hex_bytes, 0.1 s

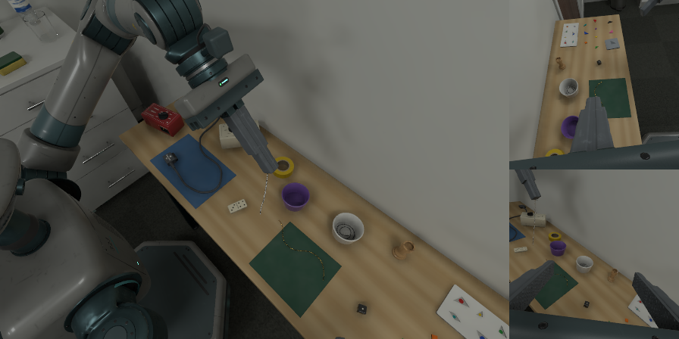R 150 374 -21, 20 45 87, 98 -9 -18, 128. L 5 365 253, 49 77 -42, -65 0 -76, 0. Camera 625, -4 83 55, 100 5 0

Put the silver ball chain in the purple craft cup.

80080080080080080000082D7298158197FB7D8FFC
